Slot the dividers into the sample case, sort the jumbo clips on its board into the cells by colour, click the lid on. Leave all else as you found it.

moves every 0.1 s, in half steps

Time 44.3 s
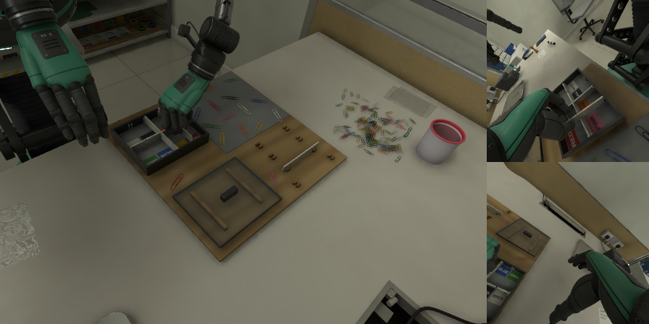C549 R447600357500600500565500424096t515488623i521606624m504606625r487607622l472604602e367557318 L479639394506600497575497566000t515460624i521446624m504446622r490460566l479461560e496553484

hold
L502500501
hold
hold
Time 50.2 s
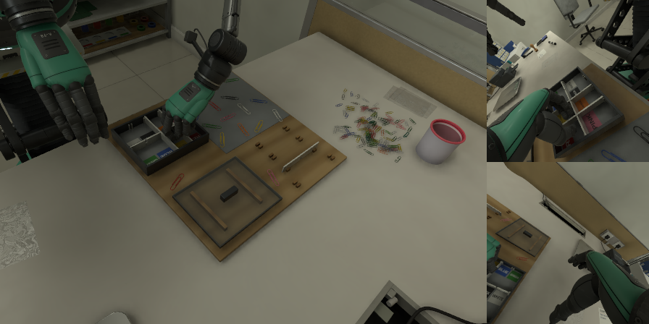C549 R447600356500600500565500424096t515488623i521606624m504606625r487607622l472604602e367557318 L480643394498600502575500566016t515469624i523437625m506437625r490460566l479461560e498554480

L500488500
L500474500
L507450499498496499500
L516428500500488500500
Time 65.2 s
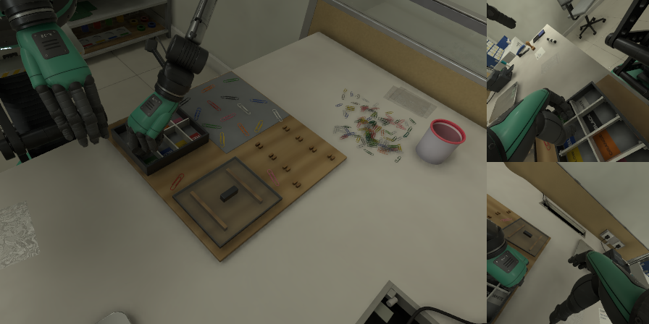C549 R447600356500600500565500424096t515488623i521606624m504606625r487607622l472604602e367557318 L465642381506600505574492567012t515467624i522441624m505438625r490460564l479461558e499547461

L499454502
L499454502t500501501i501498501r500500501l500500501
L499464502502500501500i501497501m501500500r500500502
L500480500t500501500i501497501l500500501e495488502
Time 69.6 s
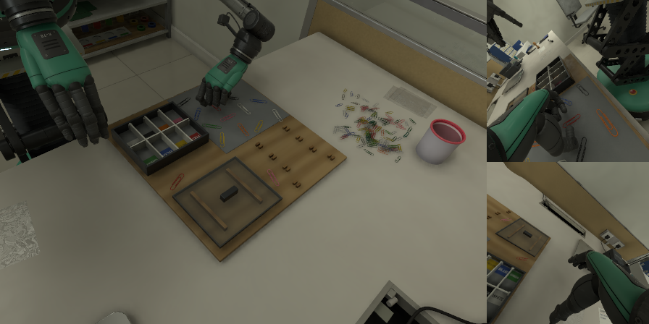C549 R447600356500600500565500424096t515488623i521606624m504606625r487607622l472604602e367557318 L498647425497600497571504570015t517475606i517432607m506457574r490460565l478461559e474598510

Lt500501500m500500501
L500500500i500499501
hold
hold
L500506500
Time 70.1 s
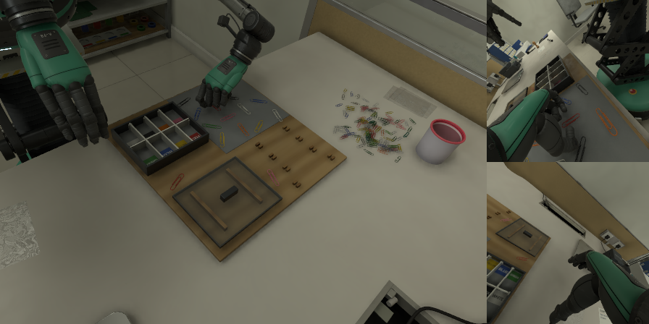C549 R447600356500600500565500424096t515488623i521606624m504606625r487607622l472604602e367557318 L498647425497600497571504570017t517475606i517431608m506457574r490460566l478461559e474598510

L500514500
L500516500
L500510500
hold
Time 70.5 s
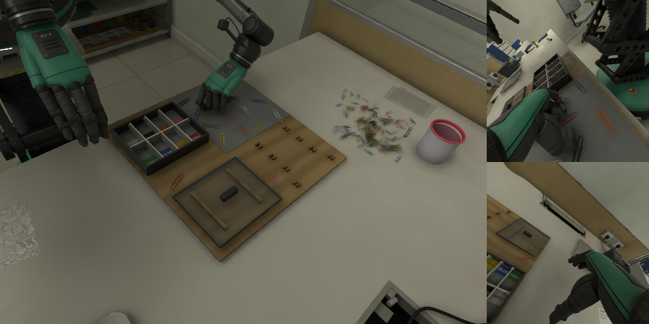C549 R447600356500600500565500424096t515488623i521606624m504606625r487607622l472604602e367557318 L498649425497600497571504570017t517475606i517431608m506457574r490460566l478461559e474598510

hold
L500502500t501496501i501505500
L500504500
Li500505500
L500504500t500497500i500505500
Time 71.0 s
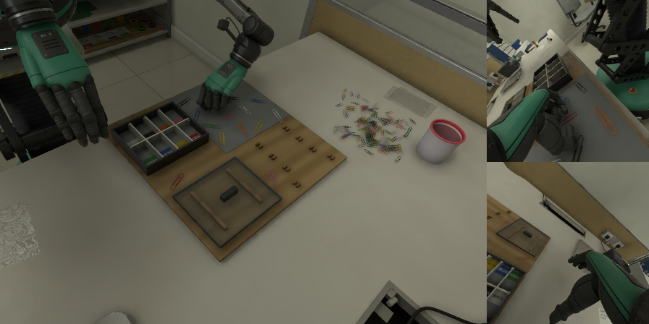C549 R447600357500600500565500424096t515488623i521606624m504606625r487607622l472604602e367557318 L499649426498600497571504570012t517473606i518435608m506457574r490460566l478461559e474598510

Li500505500
Lt500497500i500505500
Lt500497500i500505500
Lt500496500i500505500
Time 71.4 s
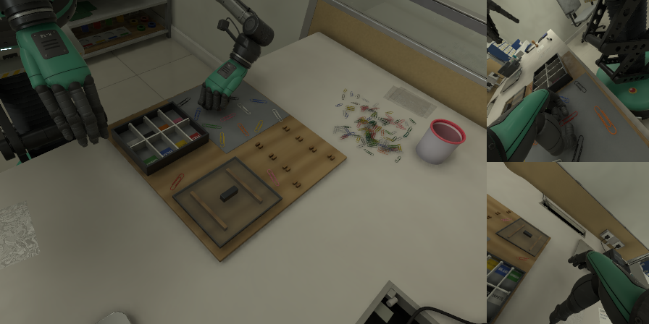C549 R447600356500600500565500424096t515488623i521606624m504606625r487607622l472604602e367557318 L499650425498600497571504570007t517470606i518440608m506457574r490460566l478461559e474598510

Lt500496501i500505501
Lt500496501i500504501
Li500504500
Lt500501500i500501500
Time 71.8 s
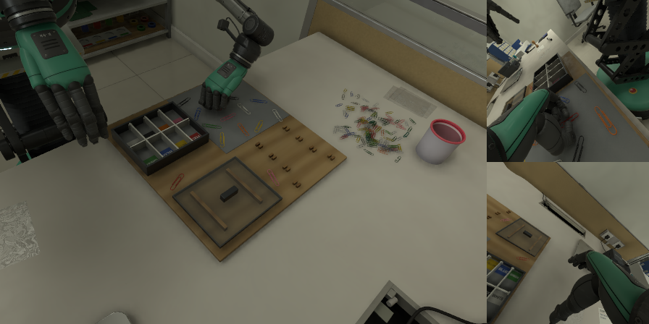C549 R446600356500600500565500424096t515488623i521606624m504606625r487607622l472604602e367557318 L498649425497600497571504570000t517466607i519445608m506457574r490460566l478461559e474598510

Lt501498498i501503498m500500499r500500499l501500499
Lt501496497i501505497m500500497r500500497l501500497
Lt501494497i501506497
L499500502m500500497r500500497
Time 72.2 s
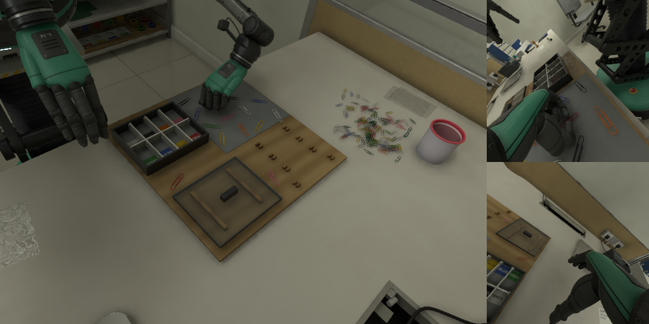C549 R447600356500600500565500424096t515488623i521606624m504606625r487607622l472604602e367557318 L498650425497600497571504570000t517466606i519445608m506457572r490460563l479461557e474598510

L500492500m500500497r500500497l501500498
L498470495t501495497m500500497l501500498
L495438484m500500497r500500497l500500498
L484418462m500500497r500500497l500500498e529470488
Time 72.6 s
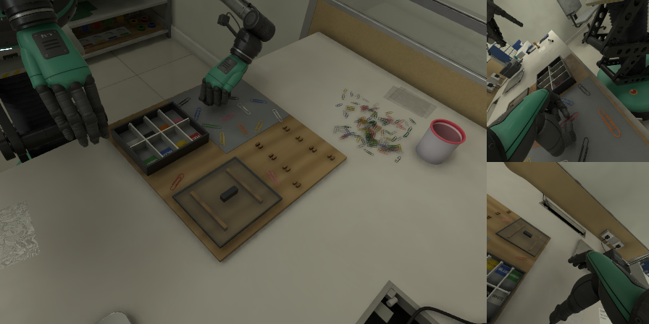C549 R447600356500600500565500424096t515488623i521606624m504606625r487607622l472604602e367557318 L498644424497600497571504570000t518466606i519445608m507457568r490460561l479461555e475598510

L474418434e551446477
L469440418500502500500t500495497m500500497r500499498l500499498
L470470421
L472492429
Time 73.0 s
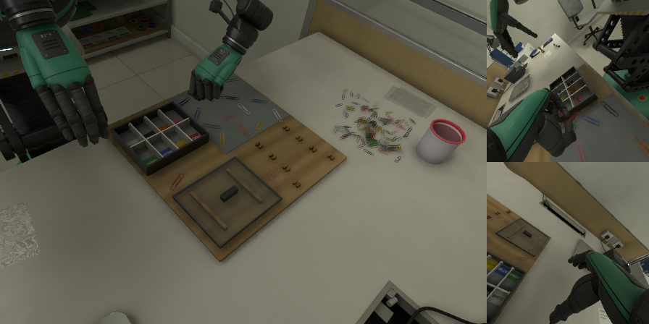C549 R447600356500600500565500424096t515488623i521606624m504606625r487607622l472604602e367557318 L492632410497600498572503570000t518466606i519445608m507457565r490460558l479460552e486584504

L476504435m500499498r499499499l500499499e552344441
L478528434e545356420
L476554435497500501500e540410403
L483556455m500499499r500499499l500499499e527466433
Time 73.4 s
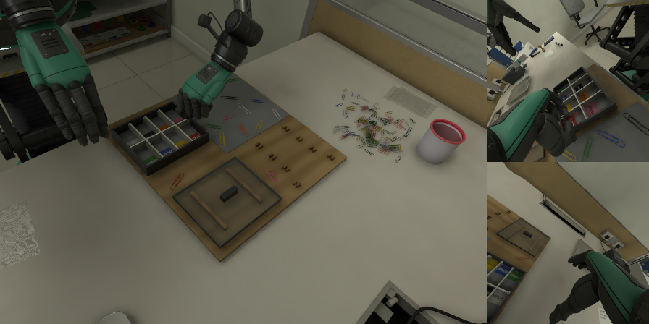C549 R446600357500600500565500424096t515488623i521606624m504606625r487607622l472604602e367557318 L487637398497600499572503570001t518466606i519445608m507456563r490459557l478459552e495557488

L493540478e513494466
L500518496
hold
hold
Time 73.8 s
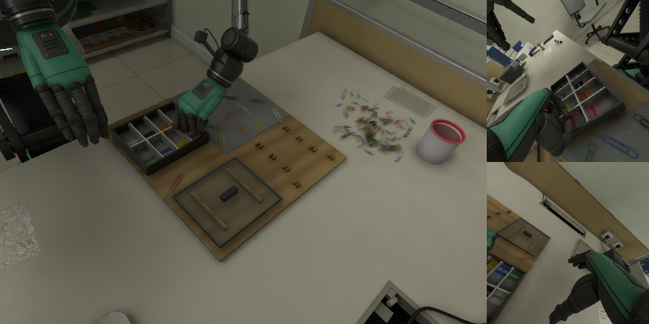C549 R447600356500600500565500424096t515488623i521606624m504606625r487607622l472604602e367557318 L486642395497600498572504570001t518466606i519445608m507455562r490458556l478458551e497556484

hold
hold
L500502500t500498498i501503498
Lt501500500i500501500
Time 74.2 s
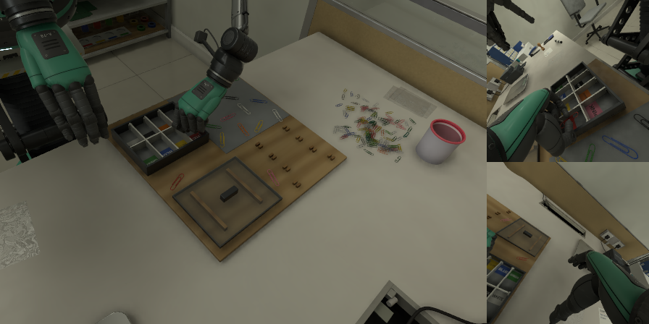C549 R447600356500600500565500424096t515488623i521606624m504606625r487607622l472604602e367557318 L486642395497600497572504570001t518466606i519445608m507455562r490458556l478458551e497556484

Lt500501500i500499500
L500496500t500502500i500498500
L507488504500502500500t500503500i500497500
L518480509500506500500t500507501i499491500m500501505r500501502l500500502
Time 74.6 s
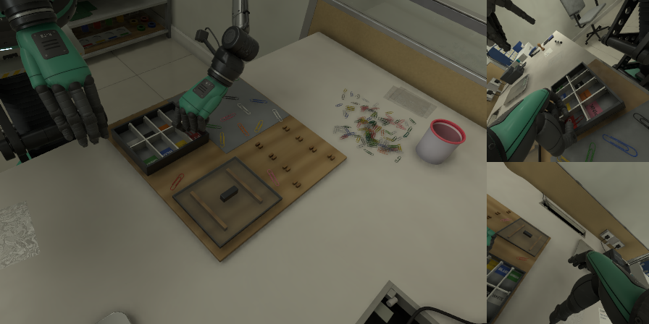C549 R447600356500600500565500424096t515488623i521606624m504606625r487607622l472604602e367557318 L486641395497600497572504569004t518468606i519443608m507455562r490458556l478458551e497556484

L546480520500512500500t499509501i498488500m500501506r500501506l501502505
L576486531500518500500t499506501m500500506r500500505l500502503
L599500539500524500500t499502499m500500506r500501503l501502505
L606512543502526501500m500500505r500500502l500500503
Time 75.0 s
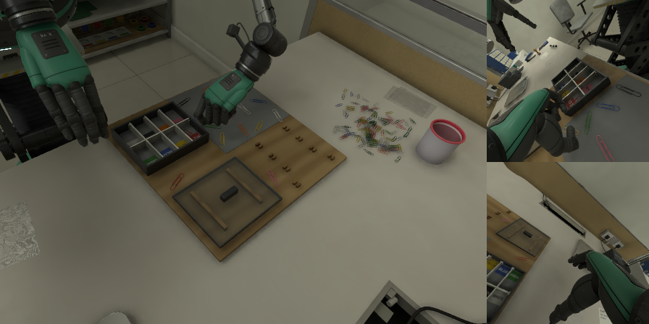C549 R447600357500600500565500424096t515488623i521606624m504606625r487607622l472604602e367557318 L503639401496600497581505559017t517475607i517431608m507456571r490459562l478460556e497558485

L597526538503524499500m500501505r500500502
L579534531501520498500r500500502l500500502
L547536518501512498500r500500502l501501502
L522530509501506498500r500500502
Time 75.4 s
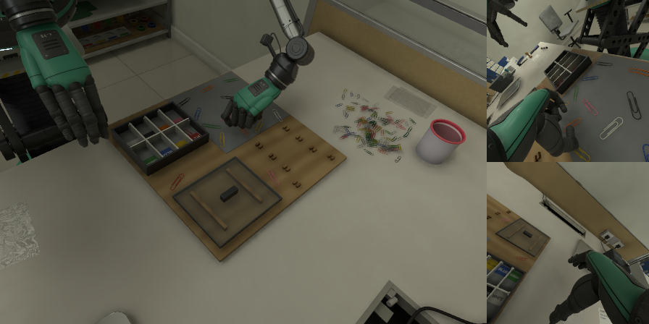C549 R447600356500600500565500424096t515488623i521606624m504606625r487607622l472604602e367557318 L516646406496600498587504549016t517475606i517431608m507457574r490459564l479461559e500559477

L505520503r500500502
L502508501
L500500500500500500500
hold
hold
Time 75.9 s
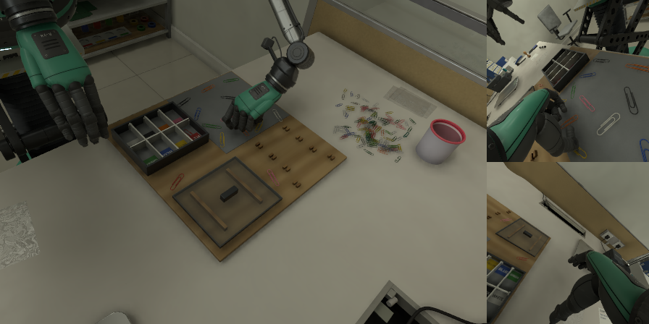C549 R447600356500600500565500424096t515488623i521606624m504606625r487607622l472604602e367557318 L517647407496600498587504549016t517475606i517431608m507457574r490459566l479461559e501560475

L500508500t500497500i500503499
L501516498t501495500i501506499
L501518498
L500512500t500497500i500505500
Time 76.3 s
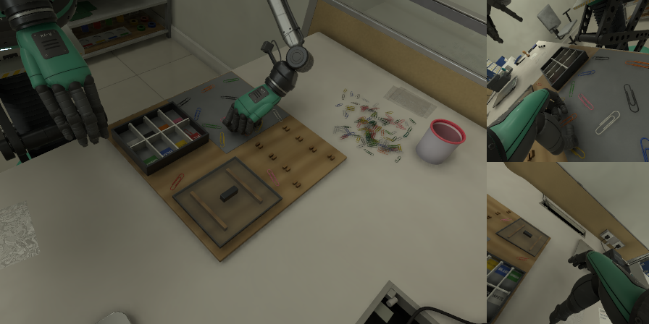C549 R447600356500600500565500424096t515488623i521606624m504606625r487607622l472604602e367557318 L517650406496600499587504549010t518471606i518436607m507457574r490459566l479461559e501561474

Li501504500
Lt499499500i500504500
Lt500498500i501505500
Lt500496501
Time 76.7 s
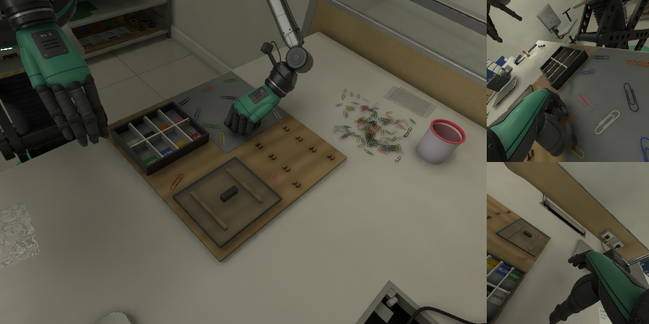C549 R447600357500600500565500424096t515488623i521606624m504606625r487607622l472604602e367557318 L517650407497600498587504549006t517470606i518440607m507457574r490459566l479461559e501561474

Lt500496501i500504501
Lt500496501i500504501
Lt500497500i500505500
Li500502500
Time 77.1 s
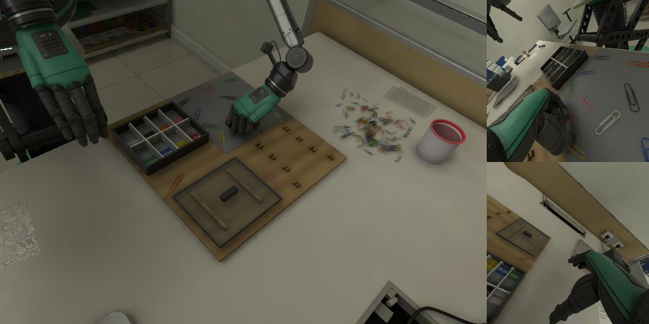C549 R446600356500600500565500424096t515488623i521606624m504606625r487607622l472604602e367557318 L517650406497600498587504549000t517466607i519444608m507457574r490459566l479461559e501561474

Lt500499499i500502499m500500499
L501500503t501497497i501504497m500500497r500500498l500500498
L499492502t501495497i501506497r500500497
L491468500m500500497l501500497
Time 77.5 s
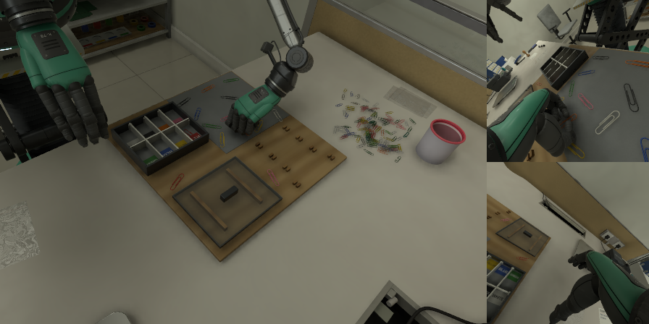C549 R447600356500600500565500424096t515488623i521606624m504606625r487607622l472604602e367557318 L517650407496600499587504549000t518466606i519444608m507457572r490459564l479461558e501561474

L477436497500498500500t500493497i501507496m500500497r500500497
L449418493500494500500m500500497r500500497l501499497e478476554
L416420492500488500500m500500497
L388438488500484500500m500500497r500500497l500500498
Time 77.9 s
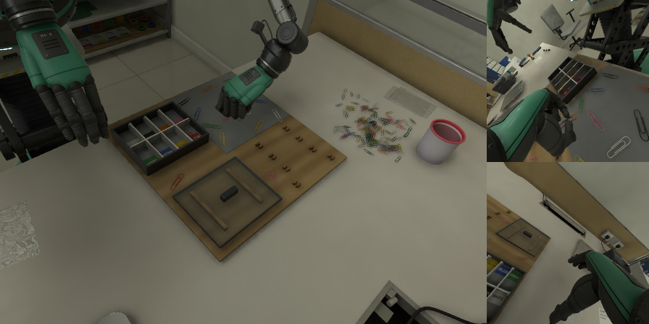C549 R447600356500600500565500424096t515488623i521606624m504606625r487607622l472604602e367557318 L508636405497600498585504552000t518466607i519445608m507456568r490460561l479460555e497558484

L374460485499484502500m500500497l500500498
L369482482499482502500
L367504482501482503500m500500497r500499498l500499498
L375526484501484503500
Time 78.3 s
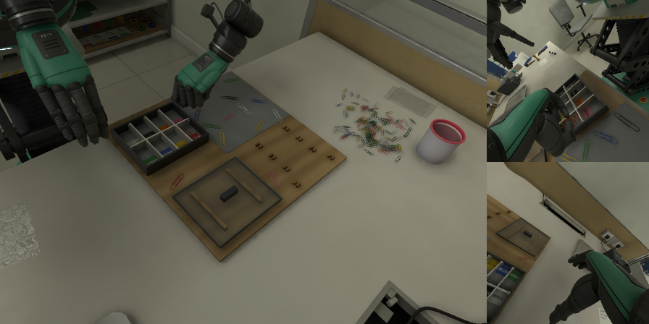C549 R447600356500600500565500424096t515488623i521606624m504606625r487607622l472604602e367557318 L482631402497600498578504562000t517466607i519445608m507456565r490459558l479460553e493565496

L394548487499486502500
L428556491499490502500i501507497m500499499r499499499l500499499
L463546496
L488530501
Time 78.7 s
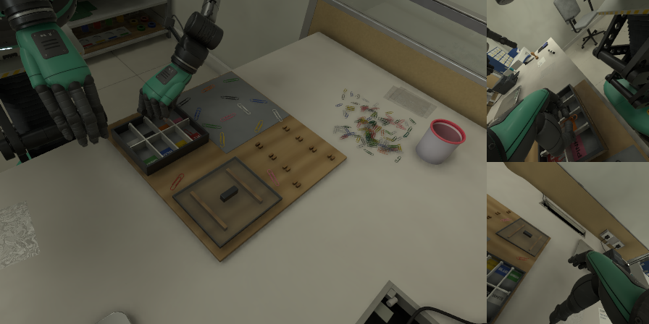C549 R447600356500600500565500424096t515488623i521606624m504606625r487607622l472604602e367557318 L466640401496600498574504567001t517466607i519445608m507456563r490458557l478459552e494563493

Lr500499499l500499499
L500504500
hold
hold
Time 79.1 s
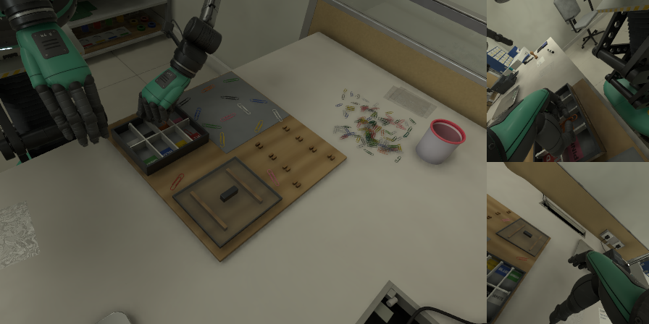C549 R447600357500600500565500424096t515488623i521606624m504606625r487607622l472604602e367557318 L466642401496600497574505567001t517466607i519445609m507455563r490457556l478458551e494563493

Lt500495497i501505497
Lt500498499i500502499
Lt500501500i500499500
L502496501t500502500
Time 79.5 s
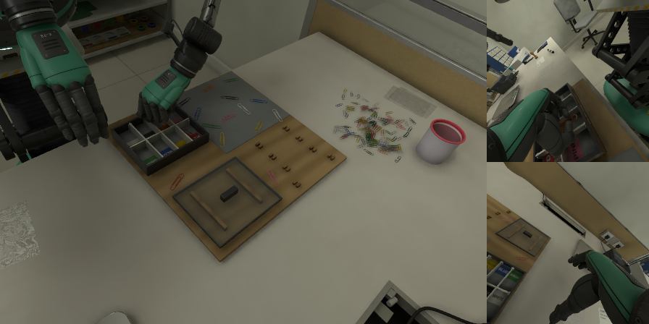C549 R447600356500600500565500424096t515488623i521606624m504606625r487607622l472604602e367557318 L466642401496600497574505567001t517466607i519445609m507455563r490457556l478458551e494563493

L508490502500504500500t500503500i500497500
L519484503501510498500t500505501i499492500m500501503r500501502l500502502
L545484508501524498500t500509500i499488499m500500506r500501504l500501503
L572486513500538500500t500508500i499489499m500500506r500503505l501502506
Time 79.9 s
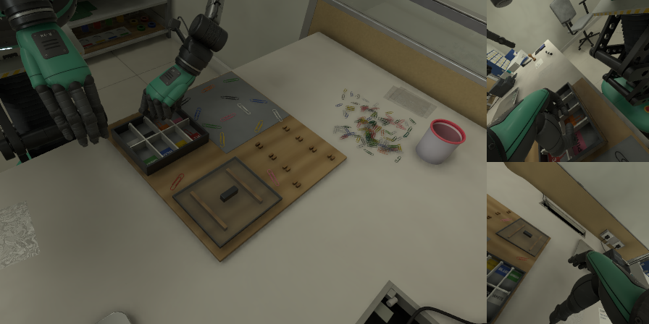C549 R447600356500600500565500424096t515488623i521606624m504606625r487607622l472604602e367557318 L470639402497600498579504562010t517472607i518437608m507456566r490458558l478459552e494562492

L594490516500548500500t500504499m499500506r500501506
L602494516500552500500m499501505r500500504l500500503
L604498517500554500500t500499500m500501504r500499503l500500502
L604502517500556500500r500500502l500500502
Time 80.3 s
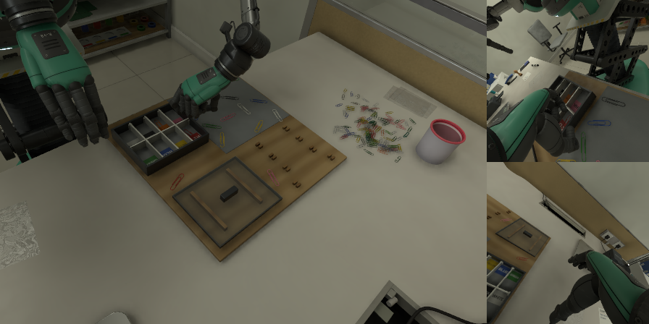C549 R447600356500600500565500424096t515488623i521606624m504606625r487607622l472604602e367557318 L490638405496600498595505531017t517476606i517431608m506457573r490459563l478460557e498557483

L604506517501556498500r500500502
L604508517503556499500
L604512517503556499500r500500501
L602518516501554498500l501501501
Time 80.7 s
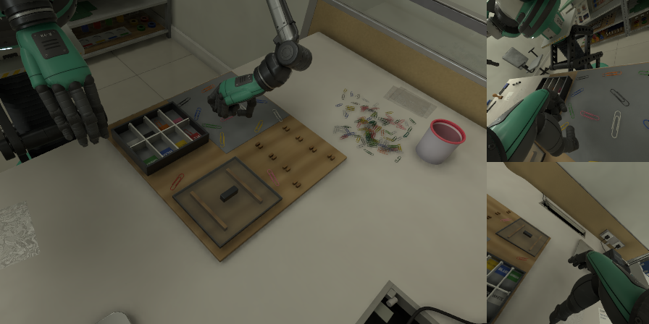C549 R447600356500600500565500424096t515488623i521606624m504606625r487607622l472604602e367557318 L511640408495600500600505493017t517476607i517430608m507457574r490459565l478460559e501556466

L592524515502550496500
L577530514502542496500
L550530508502528496500
L528528508501514498500
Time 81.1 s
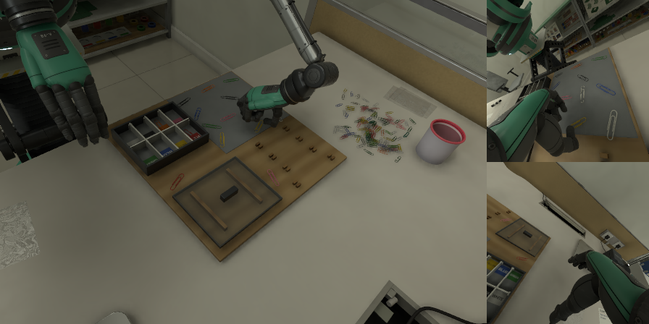C549 R447600356500600500565500424096t515488623i521606624m504606625r487607622l472604602e367557318 L526645410495600501594505466017t517475607i517430608m507457574r490460566l479461560e502561452

L512516504
L504506502
L500500500
L499500502501500498500
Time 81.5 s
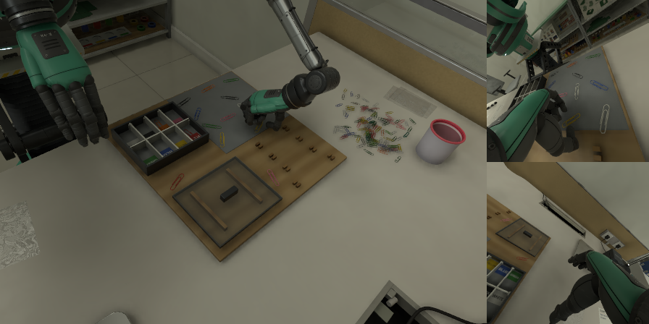C549 R447600356500600500565500424096t515488623i521606624m504606625r487607622l472604602e367557318 L528648410496600501593504464017t517475607i517430608m507457574r490460566l479461560e502563450

hold
hold
L500508500t500497500i500503500
L500516500t500495500i500505500
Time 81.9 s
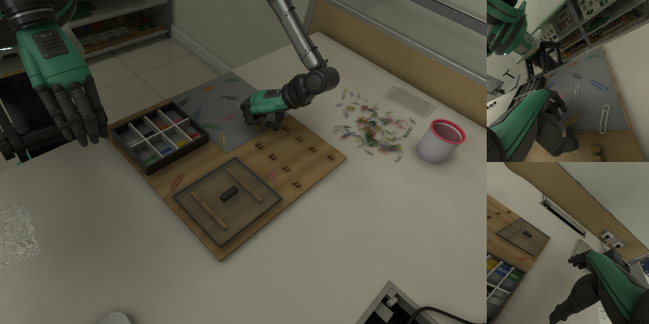C549 R447600356500600500565500424096t515488623i521606624m504606625r487607622l472604602e367557318 L528648410496600502593504464016t517475607i517431608m507457574r490460566l479461560e502563450

L500518500i500505500
L502512501i500505500
Li500505500
Lt500499500i500505500
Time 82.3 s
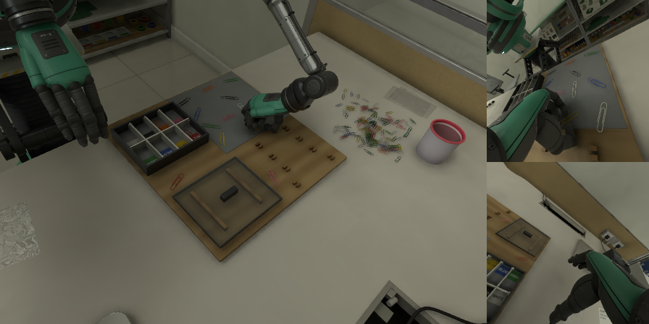C549 R447600356500600500565500424096t515488623i521606624m504606625r487607622l472604602e367557318 L528650410497600502593504464009t517471606i518437608m507457574r490460566l479461560e502564449

Lt501498500i501505500
Lt501497500i501505500
Lt500496501i500504501
Lt500496501i500504501
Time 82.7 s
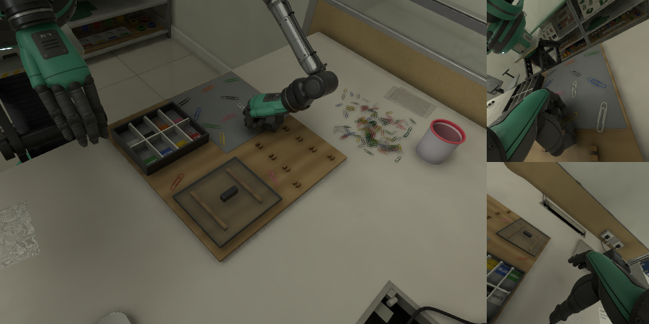C549 R446600356500600500565500424096t515488623i521606624m504606625r487607622l472604602e367557318 L528650410497600502593504464003t518468606i519443607m507457574r490460566l479461560e502564449

Lt500496501i500504501
Lt500497500i500505500
Lt500500499i500501499
L500500500t501497497i501504497m500500499r500500498l500500498
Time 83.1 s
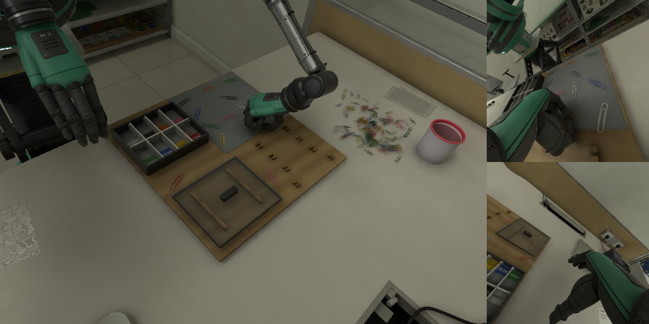C549 R446600356500600500565500424096t515488623i521606624m504606625r487607622l472604602e367557318 L528650411497600502593504464001t517466606i519445608m507457574r490460566l479461560e502564449

L500492500t501495496i501505496m500500497r500500497l500500497
L495468497500496500500t501494497l501500497
L481434492500488500500t500494497i501507496m500500497r500500497l501500497
L459414483498474499500m500500497r500500497
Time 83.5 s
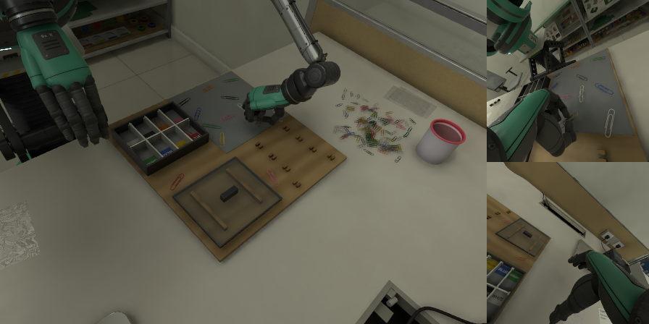C549 R447600356500600500565500424096t515488623i521606624m504606625r487607622l472604602e367557318 L526642409497600502595504469000t518466606i519445608m507457570r490460562l479461556e502561452

Re500500500 L434414472498458499500m500500497l500500498e490448561
L416432462499446502500i501507497m500500497r500500497l500500498
L404450456501438503500
L398470453499434502500m500500497r500499497l500499498
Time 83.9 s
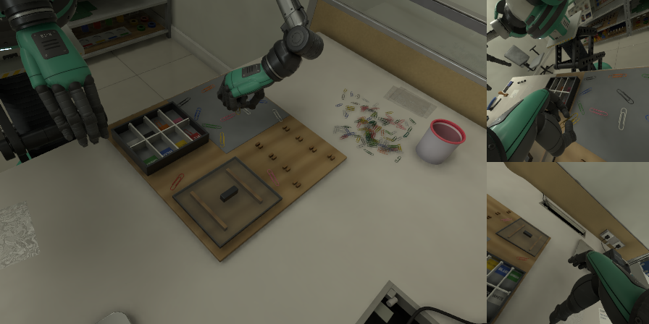C549 R447600356500600500565500424096t515488623i521606624m504606625r487607622l472604602e367557318 L509629402497600500600503506000t518466606i519445608m507457567r490460559l479461554e501552465

L395486451499432502500
L397504452499430502500
L397520452499430502500m500499498r499499499l500499499
L405540457497438501500e493500526
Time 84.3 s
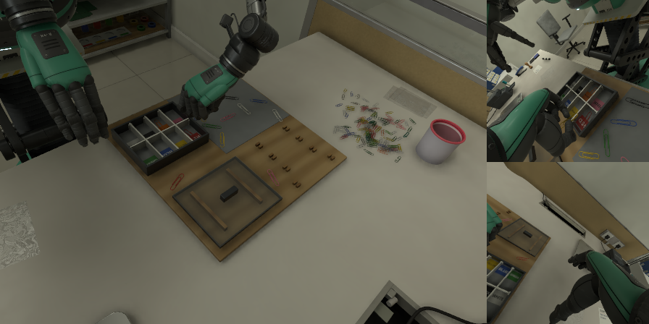C549 R447600356500600500565500424096t515488623i521606624m504606625r487607622l472604602e367557318 L488631392497600499586503550000t518466606i519445608m507456564r490459557l479459552e498552477

L420558462497448501500e499498502
L446562474497464501500m500499499r500499499l500499499e504500488
L473552488499480502500e506506485
L490530497
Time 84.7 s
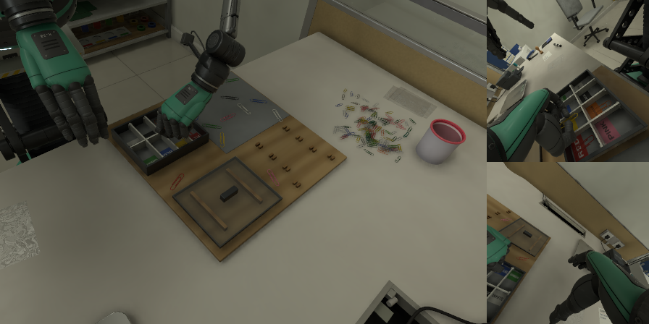C549 R447600356500600500565500424096t515488623i521606624m504606625r487607622l472604602e367557318 L478641388497600498574504568001t518466606i519445608m507455563r490458556l478458551e499551475

L497514501
hold
L500500500498500499500
hold
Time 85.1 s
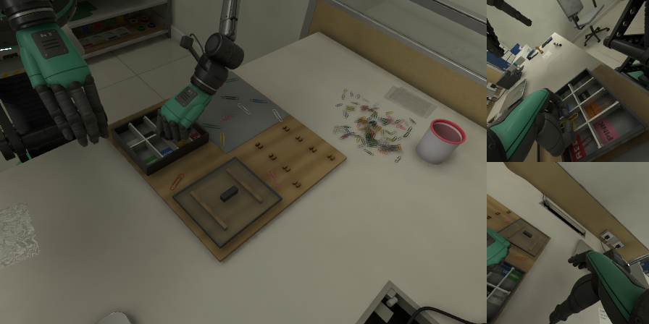C549 R447600356500600500565500424096t515488623i521606624m504606625r487607622l472604602e367557318 L478642388497600497574504568001t518466606i519445608m507455563r490458556l478458551e499552475

Lt500496498i501506497
Lt500498499i500502499
L500502500t500501500i500499500
L500500500t500502500i500498500
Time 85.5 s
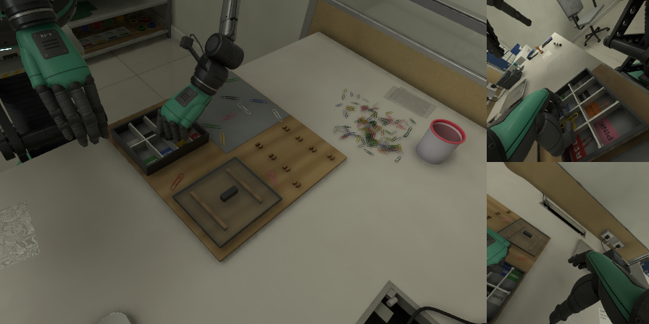C549 R447600356500600500565500424096t515488623i521606624m504606625r487607622l472604602e367557318 L478642388497600497574504568002t518466606i519444608m507455563r490458556l478458551e499552475

L502496501500502500500t500503500i500497500
L504488505500508500500t500505500i499492499m500501504r500501502l500501501
L510484512500518500500t499510500i498488499m500502507r500502506l501502505
L524482527500540500500t499507500m500502507l500501504
